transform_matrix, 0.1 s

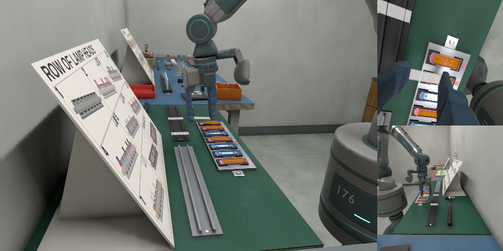R 402 -332 48, -14 3 -99, -95 26 14, 48. Base. Camera 783 357 310, -39 -85 -35, -91 40 2
matrix: -0.264 -0.955 -0.136 0.402 -0.964 0.262 0.030 -0.332 0.007 0.139 -0.990 0.048; gripper: 0.048
base: 0.000 0.000 0.000

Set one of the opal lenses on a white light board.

matrix: -0.264 -0.957 -0.122 0.387 -0.964 0.262 0.033 -0.278 0.000 0.126 -0.992 0.048; gripper: 0.046
